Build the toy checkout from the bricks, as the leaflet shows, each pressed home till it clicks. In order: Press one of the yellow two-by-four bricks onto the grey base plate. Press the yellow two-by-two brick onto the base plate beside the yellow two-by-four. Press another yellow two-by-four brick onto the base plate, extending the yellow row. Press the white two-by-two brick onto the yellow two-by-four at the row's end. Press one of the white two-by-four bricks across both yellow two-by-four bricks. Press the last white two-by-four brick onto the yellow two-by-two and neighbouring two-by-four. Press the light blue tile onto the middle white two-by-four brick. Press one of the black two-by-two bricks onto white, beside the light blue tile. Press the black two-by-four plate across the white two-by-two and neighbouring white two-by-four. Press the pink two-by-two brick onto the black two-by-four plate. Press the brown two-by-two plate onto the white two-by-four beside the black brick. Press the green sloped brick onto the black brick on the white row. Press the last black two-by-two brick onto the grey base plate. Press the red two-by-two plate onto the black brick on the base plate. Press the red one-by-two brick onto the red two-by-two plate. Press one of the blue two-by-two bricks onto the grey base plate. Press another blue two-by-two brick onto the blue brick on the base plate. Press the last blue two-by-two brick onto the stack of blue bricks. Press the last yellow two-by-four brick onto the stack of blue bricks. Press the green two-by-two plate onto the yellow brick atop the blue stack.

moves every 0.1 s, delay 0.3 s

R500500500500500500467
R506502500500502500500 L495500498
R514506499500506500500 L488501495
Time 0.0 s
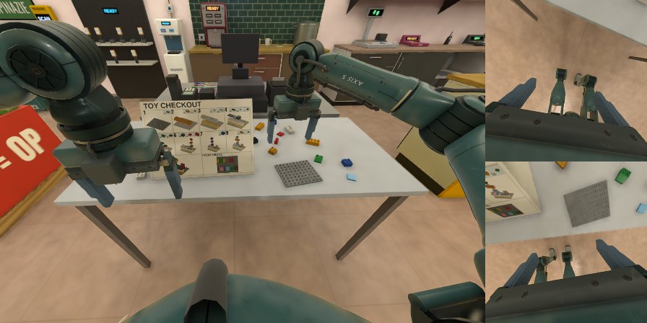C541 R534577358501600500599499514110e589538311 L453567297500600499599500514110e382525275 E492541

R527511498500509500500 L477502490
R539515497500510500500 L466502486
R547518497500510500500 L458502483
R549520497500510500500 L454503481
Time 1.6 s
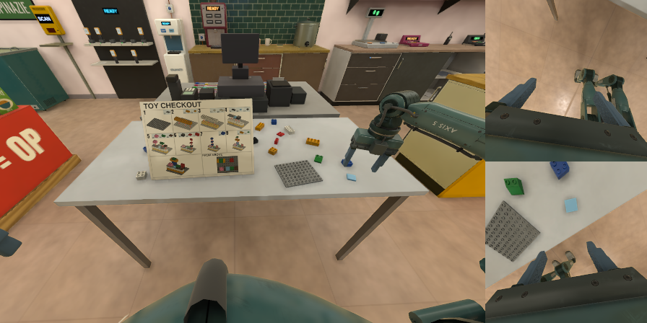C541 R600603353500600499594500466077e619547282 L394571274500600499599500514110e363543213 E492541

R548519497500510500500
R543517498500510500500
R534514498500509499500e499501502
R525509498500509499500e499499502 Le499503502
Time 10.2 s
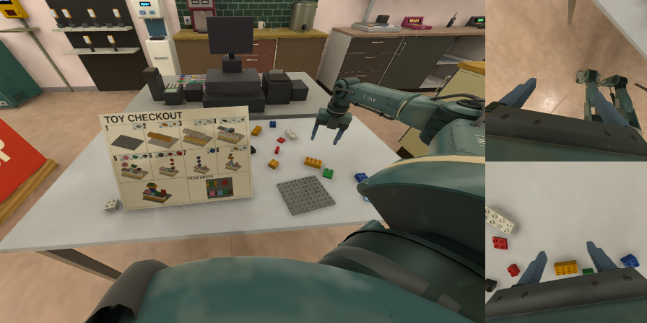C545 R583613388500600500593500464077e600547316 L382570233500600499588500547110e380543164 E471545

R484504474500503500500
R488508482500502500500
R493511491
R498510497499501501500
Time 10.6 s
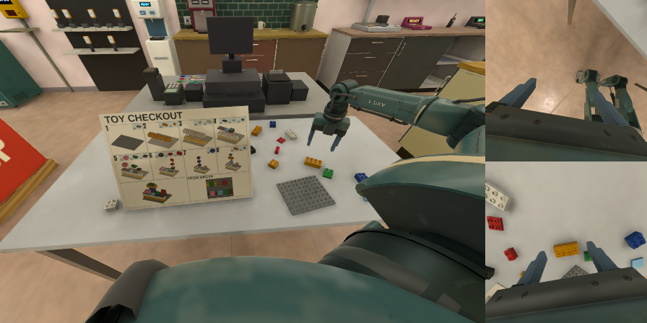C545 R574611375500600500592500461077e606545309 L382570233500600499588500547110e380543164 E471545

R500506500
R500502500500500500500
R500500500
hold
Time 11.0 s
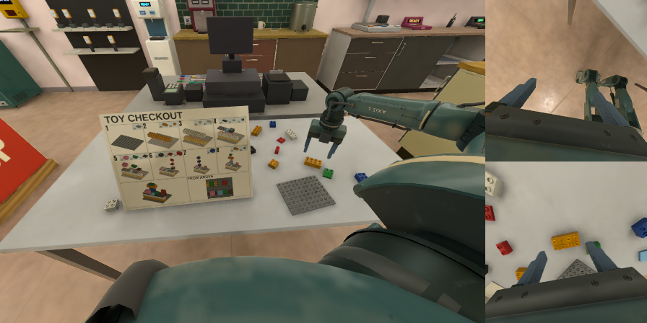C545 R571615370500600500591500459077e608545307 L382570233500600499588500547110e380543164 E471545

hold
hold
R500507500
R500516500
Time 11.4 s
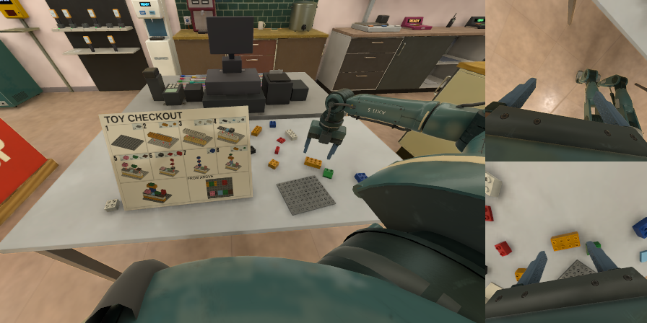C545 R571615370500600500591500459077e608545307 L382570233500600499588500547110e380543164 E471545

R500523501
R499524501
R499520500
R500513500
R500506500
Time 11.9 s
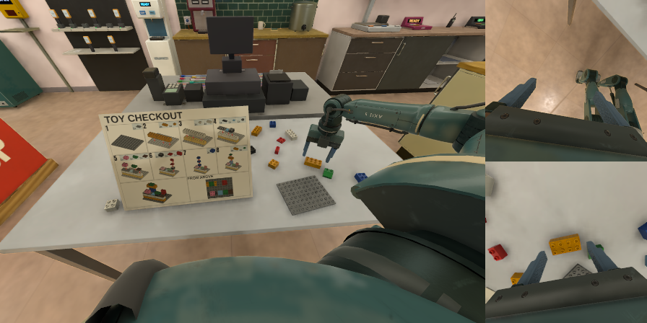C545 R571621370500600500591500459077e607546308 L382570233500600499588500547110e380543164 E471545

hold
hold
R500500500500500500460
R500500501500500500460
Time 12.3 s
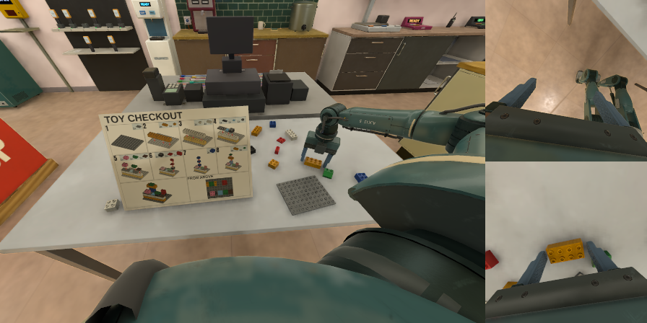C545 R571627370500600500591500459077e606547309 L382570233500600499588500547110e380543164 E471545

R500500501500500500460
R500499500500500500460
R500499500500500500490
R500500500500500500490
R500500500500500500490
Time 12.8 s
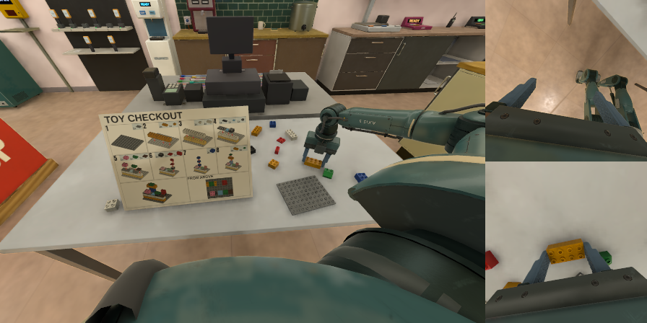C545 R571627371500600500591500459063e606548309 L382570233500600499588500547110e380543164 E471545

hold
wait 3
R500492500
R500483499
R497473497500497500500
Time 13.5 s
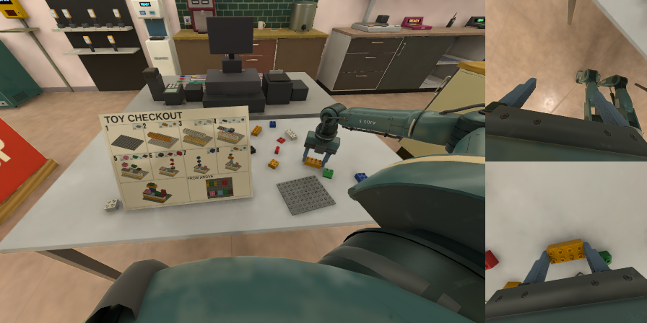C545 R571627371500600500591500459063e606547309 L382570233500600499588500547110e380543164 E471545

R494469492500493500500
R486476482500489500500
R480488472499485500500
R475496467499483500500
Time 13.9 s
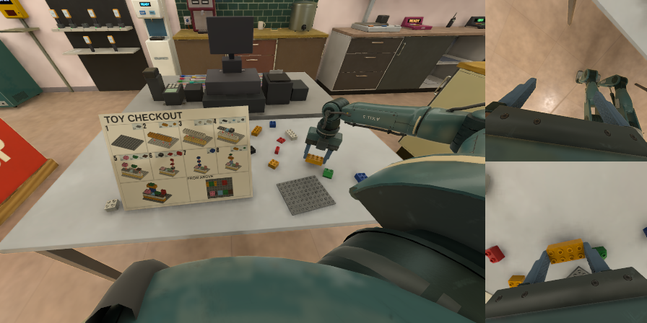C545 R571620370500600500592500460063e607546308 L382570233500600499588500547110e380543164 E471545

R475500466500482500500
R475504466500482500500
R475506467499482500500
R476507469499483500500
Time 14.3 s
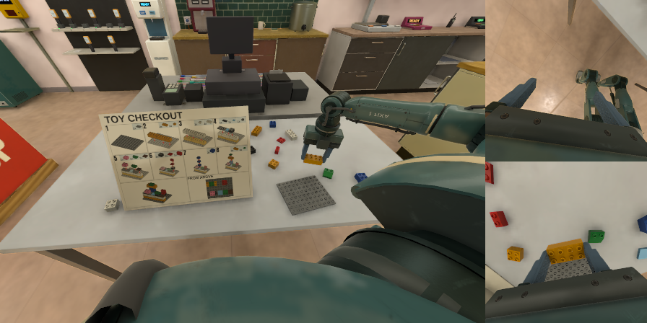C545 R563614360500600500598500479063e610544304 L382570233500600499588500547110e380543164 E471545

R478509473500483500500
R484512479500483500500
R489514486500484500500
R494514492500489501500
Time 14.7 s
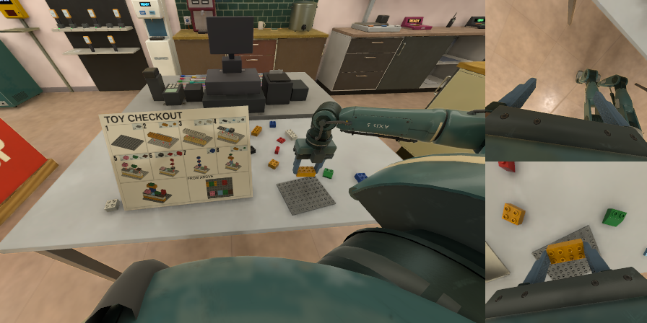C545 R552615346500600500600500505063e611544303 L382570233500600499588500547110e380543164 E471545

R498511498
R500506500
hold
hold
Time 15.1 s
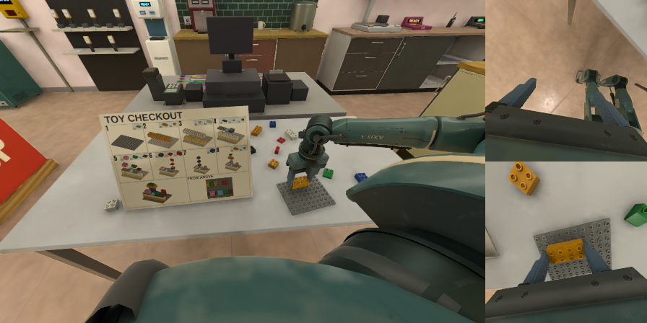C545 R547621340500600500596500526063e610545304 L382570233500600499588500547110e380543164 E471545

hold
hold
hold
R500499501
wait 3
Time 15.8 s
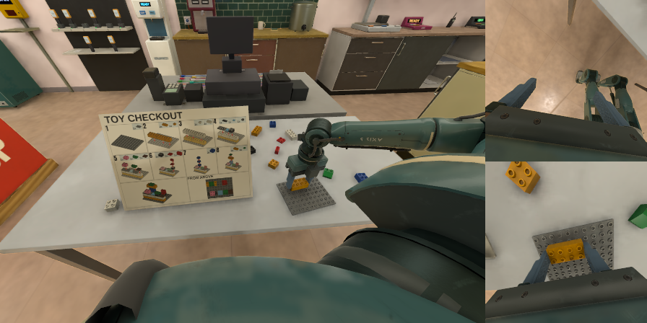C545 R547622340500600500596500527063e609545304 L382570233500600499588500547110e380543164 E471545

hold
hold
hold
R500503501
R500506502500501500500
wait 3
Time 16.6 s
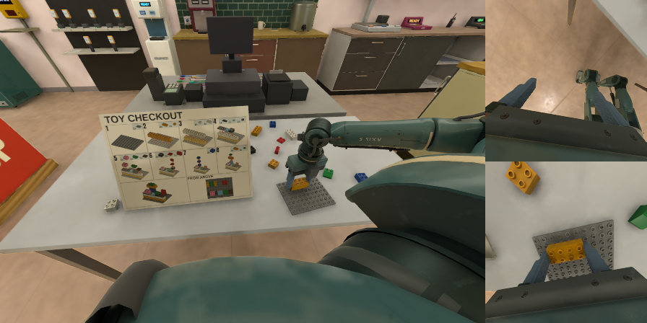C545 R547623340500600500596500527063e609545305 L382570233500600499588500547110e380543164 E471545

R500500500
hold
R500503501
R500506502
R500510501
R501514500
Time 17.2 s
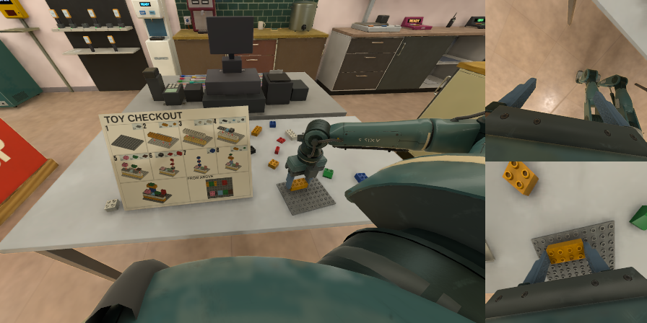C545 R547624340500600500597500526063e609546305 L382570233500600499588500547110e380543164 E471545

R501518500
R501520500
hold
R501521500
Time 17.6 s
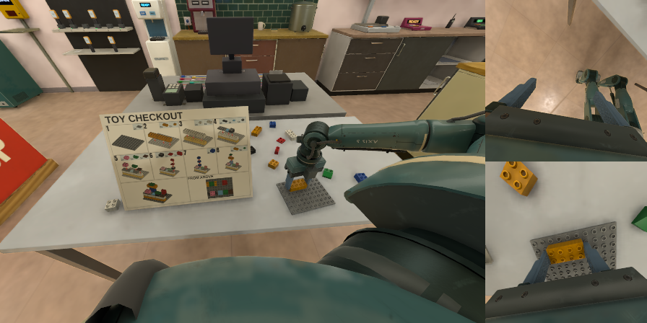C545 R547625341500600501597500526063e609546306 L382570233500600499588500547110e380543165 E471545

R501502502
hold
R500502502
hold
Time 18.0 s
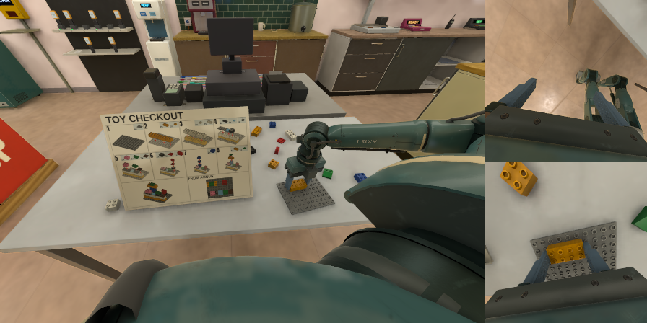C545 R547625342500600501597500526063e609547307 L382570233500600500588500547110e380543165 E471545

hold
R500502500500500500514
hold
R500495499
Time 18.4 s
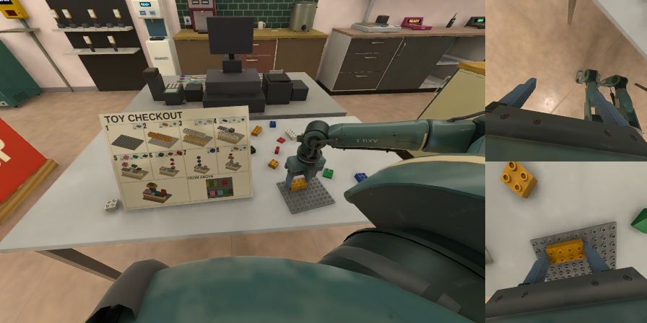C545 R547625342499600500597500526063e609546306 L382570233500600499588500547110e380543164 E471545

R500485500500501500500
R497480504500507500500
R495481509500513500468
R491484514499517500500
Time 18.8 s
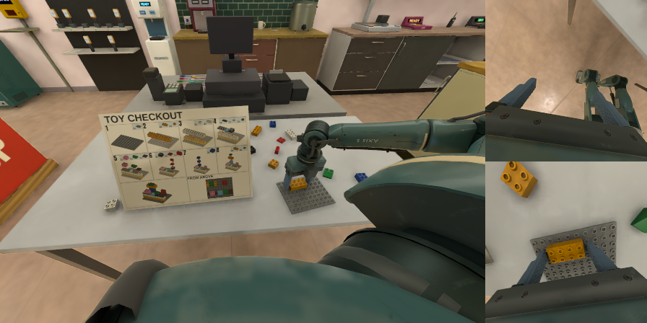C545 R547624341499600500597500526077e609546305 L382570233500600499588500547110e380543164 E471545

R489487517499518500500
R487490519500518500500
R487493520500519500500
R487494520500519500500
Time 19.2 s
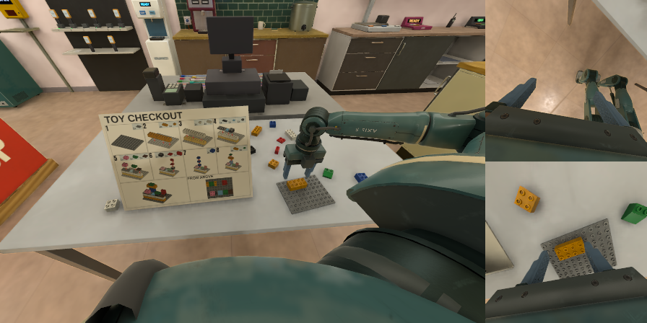C545 R545617346500600500600500507063e608546307 L382570233500600499588500547110e379543164 E471545

R487495520500518500500
R487495520500518500500
R486496520500518500500
R487498521500519500500
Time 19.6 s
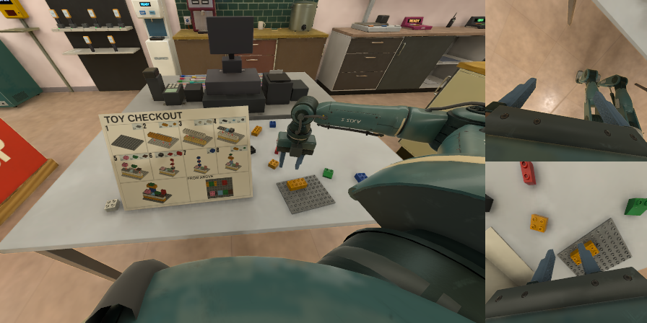C545 R539613354500600500598500480045e602549313 L382570233500600499588500547110e380543164 E471545

R487500521500519500500
R488504519500518500500e483502513
R489509516500517500500
R494512510500512500500
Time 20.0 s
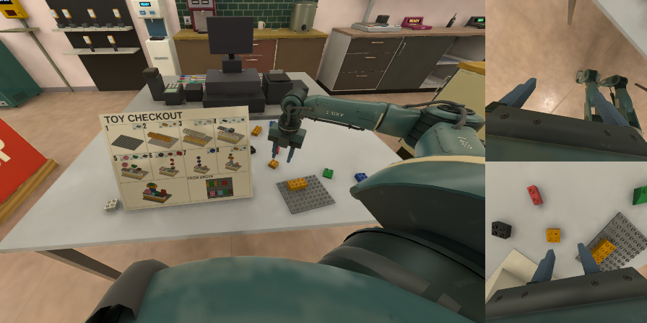C545 R534612363500600500589500454045e596551319 L382570233500600499588500547110e380543164 E471545

R498512504500506500500
R500507501
R500503500
hold
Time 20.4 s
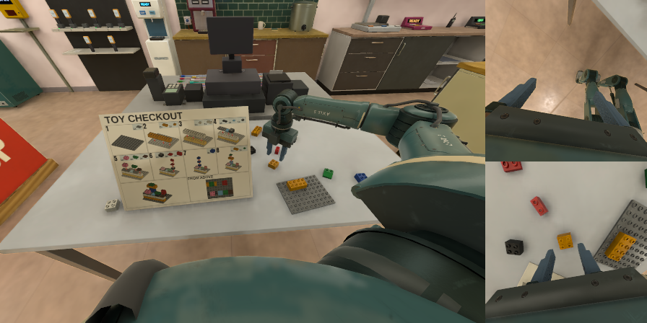C545 R530616369500600499577499437045e589553324 L382570233500600499588500547110e380543164 E471545

hold
R500507500
R500514500
R500519500
R499520500
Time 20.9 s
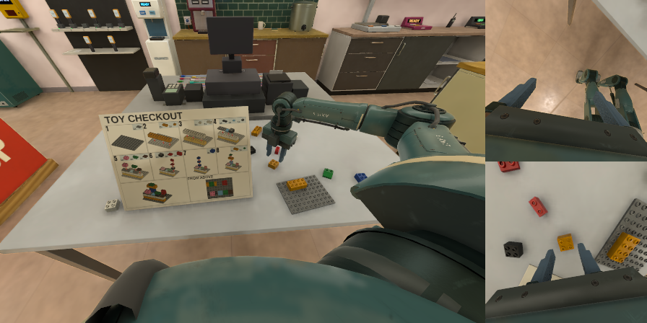C545 R530617369500600499577500436045e589554324 L382570233500600499588500547110e380543164 E471545

R499517500
R500511500
R500505500
R500502500
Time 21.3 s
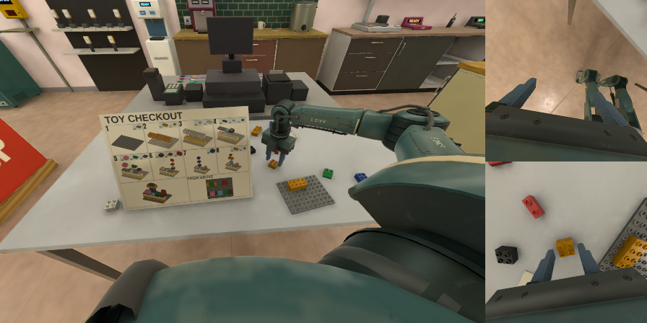C545 R530624369500600499577499436045e588556324 L382570233500600499588500547110e380543164 E471545

R500500500500499500500
R501500500500499500460
R501500500500500500460
R500500500500500500460
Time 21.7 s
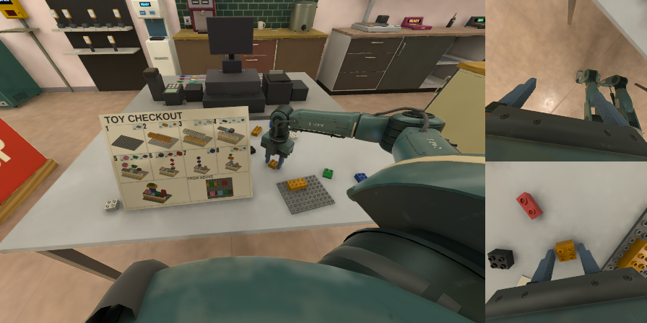C545 R530627369500600499577500436045e588557324 L382570233500600499588500547110e380543164 E471545

hold
hold
hold
R500491500
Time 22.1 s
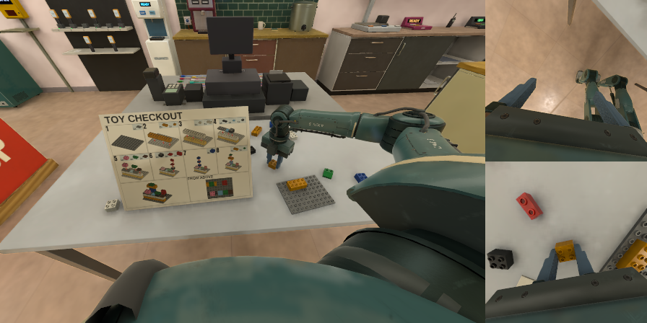C545 R530627369500600499578500437031e588557324 L382570233500600499588500547110e380543164 E471545

R500481499500501500500
R501472495500504500500
R501469489500508500500
R501477477500513500500
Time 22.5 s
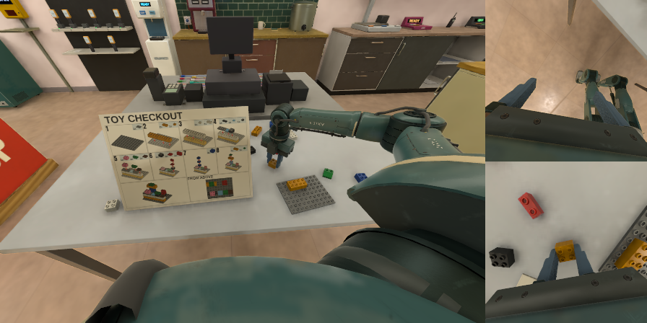C545 R530625369500600499578500437031e588556324 L382570233500600499588500547110e380543164 E471545

R502490465500516500500
R503500459500518500500
R504504459499519500500
R504508460499519500500
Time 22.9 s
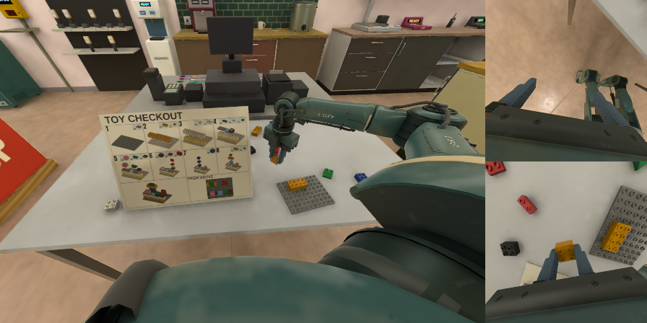C545 R531615362500600500568500427031e592553322 L382570233500600499588500547110e380543164 E471545

R505511463499519500500
R506515472500519500500
R507517482500518500500
R506515492500512500500
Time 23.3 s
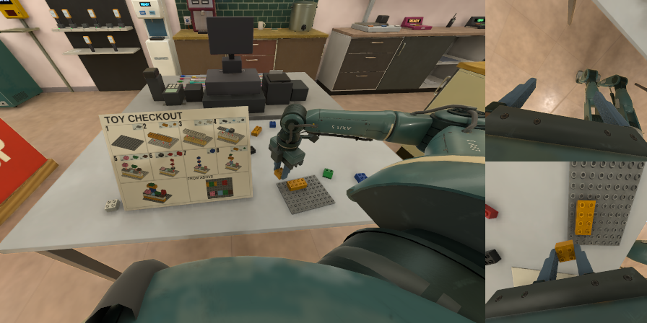C545 R532617345500600500546500411031e599551316 L382570233500600499588500547110e380543164 E471545

R504511499
R502506501500501500500
hold
hold
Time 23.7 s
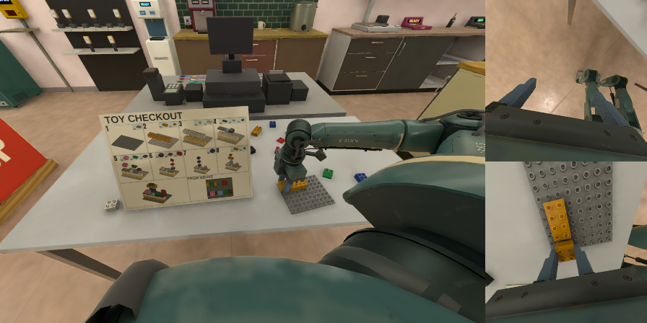C545 R534623338500600500526500404031e602551313 L382570233500600499588500547110e380543164 E471545

R501500500
hold
R500500500
hold
hold
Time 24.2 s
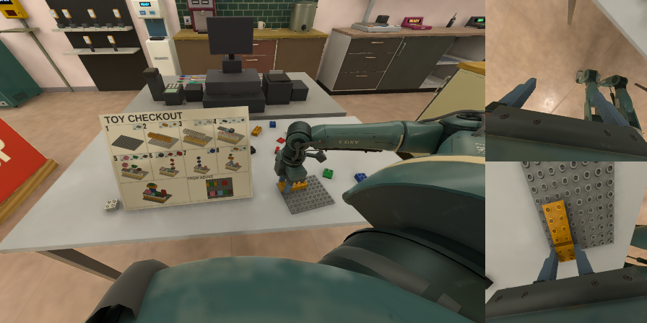C545 R535624338500600500526500403031e603551312 L382570233500600499588500547110e380543164 E471545

hold
R501500501
R502500502500501500500
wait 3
R500504499
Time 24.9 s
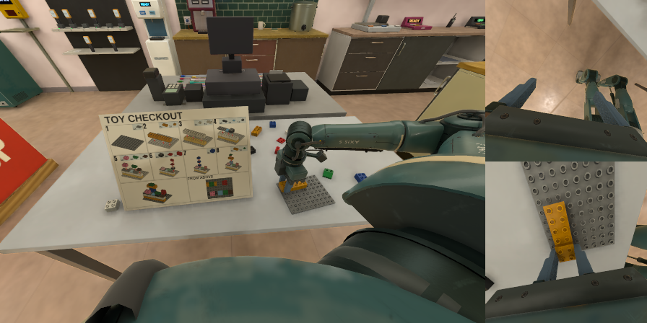C545 R535624339500600500525500403031e603551312 L382570233500600499588500547110e380543164 E471545

R500508498
R500511499
R500513500
R500515500
R500518500
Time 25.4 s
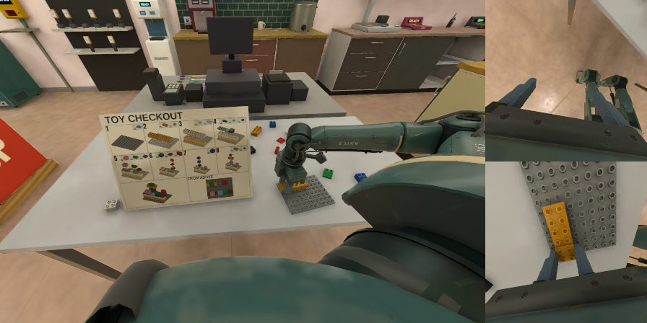C545 R535625339500600500525500403031e603552312 L382570233500600499588500547110e380543164 E471545

hold
hold
R500513500
R500508499
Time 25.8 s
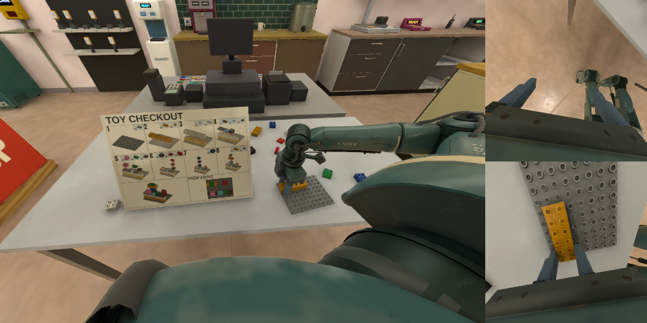C545 R535626339500600500525500403031e602552314 L382570233500600500588500547110e380543165 E471545

R500504500
R500502500500500500514
R500501500
hold
hold
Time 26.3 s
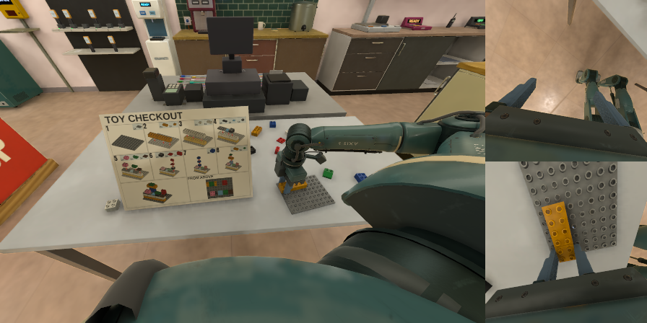C545 R535625339500600500525500403031e603552313 L382570233500600499588500547110e380543164 E471545

R500498500
R500490500
R501482503500499500500
R508479516500495500500
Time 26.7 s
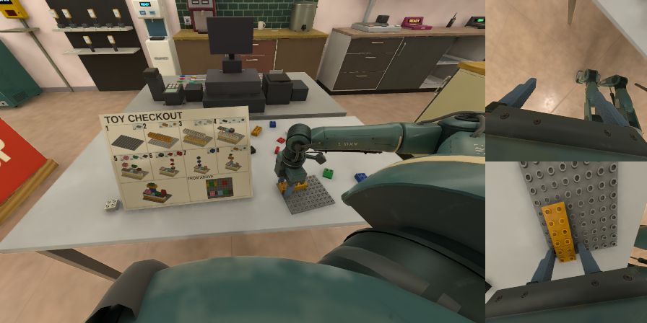C545 R535626338500600500525500403045e603552312 L382570233500600499588500547110e380543164 E471545

R516482532500490500500
R522488543500488500500
R524494547500488500500
R525498549500487500500
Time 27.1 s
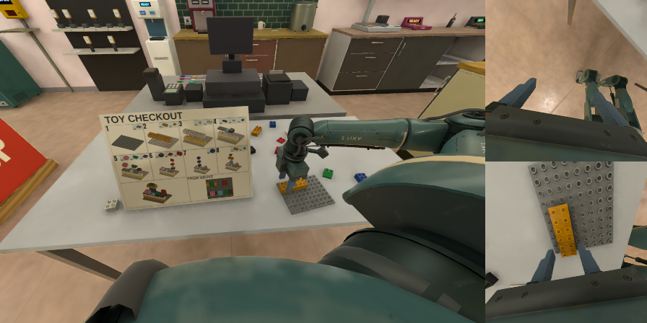C545 R537620341500600500528500404045e604550312 L382570233500600499588500547110e380543164 E471545

R525500549500487500500e491500510
R525501549500487500500
R525501549501487500500
R525501548500487500500
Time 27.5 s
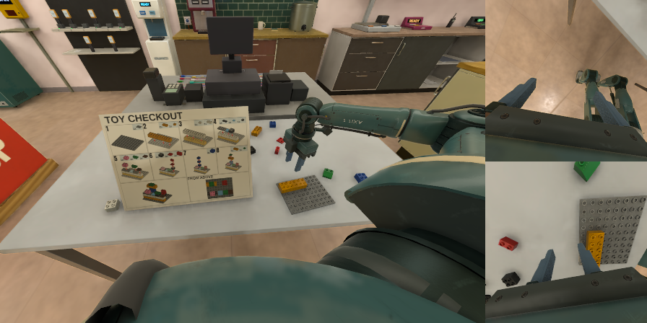C545 R546616360500600500545500411045e603550313 L382570233500600499588500547110e380543164 E471545

R524501548500488500500
R522501545501488499500
R519501539501487499500
R515501529501487499500
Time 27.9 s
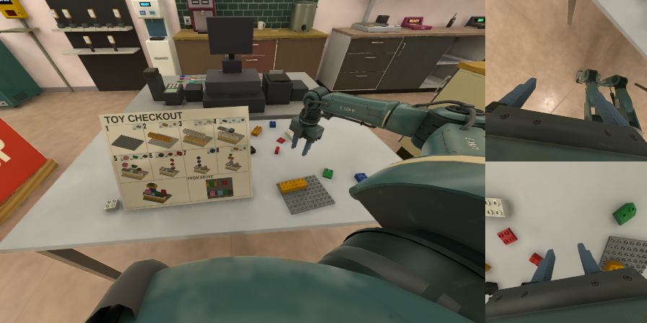C545 R557617380499600499560499420045e597551318 L382570233500600499588500547110e380543164 E471545

R510501520501488500500
R505501510501492500500
hold
hold
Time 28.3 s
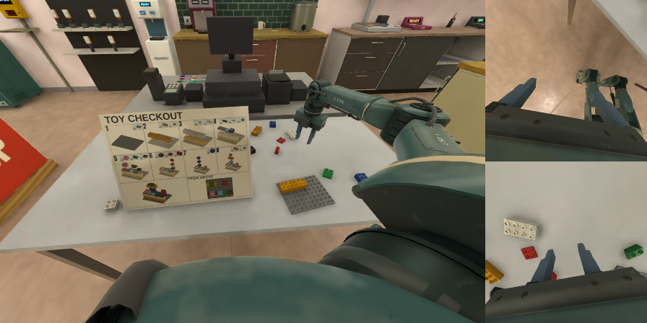C545 R566617397500600499574499432045e586553326 L382570233500600499588500547110e380543164 E471545

hold
B501500501
B507500511
B518500528
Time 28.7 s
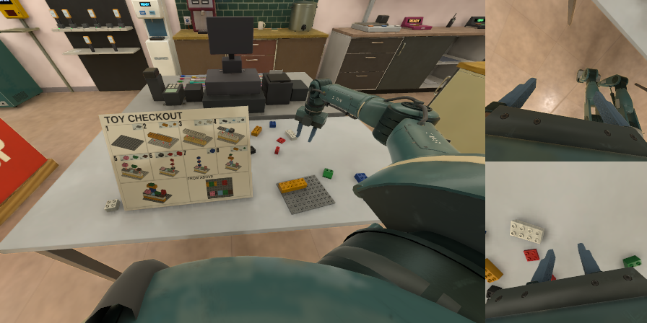C545 R567617399500600500578500438045e584553327 L382570233500600499588500547110e380543164 E471545

L499501501 B529500545
B536501556
B536501557
B531500550
